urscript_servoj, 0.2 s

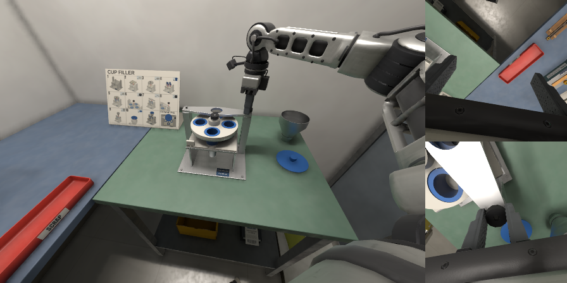R joints 112 50 -105 79 -77 94 -16, 508 -323 220, 1 0 -100, 69 -72 1, 27. L joints -14 143 63 94 -32 111 -127, 289 184 475, 0 0 -100, 0 100 0, 110. Torso joints 425. Base. Head -22 40. Camera 120 -31 458, 71 -28 -64, -37 -93 0
servoj([1.9553, 0.8788, -1.8335, 1.3823, -1.3427, 1.6420, -0.2878]) # right
rq_move(192) # right
servoj([-0.2526, 2.4900, 1.0956, 1.6414, -0.5518, 1.9309, -2.2149]) # left
rq_move(0) # left
set_torso([0.425])
set_base([0.000, 0.000, 0.0000])
set_head([-0.3781, 0.6974])

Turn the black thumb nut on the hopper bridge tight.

servoj([1.9810, 0.8822, -1.8744, 1.3933, -1.3209, 1.6300, 0.1737]) # right
rq_move(205) # right
servoj([-0.2499, 2.4877, 1.0960, 1.6484, -0.5508, 1.9282, -2.2114]) # left
set_torso([0.426])
set_base([0.000, 0.000, 0.0002])
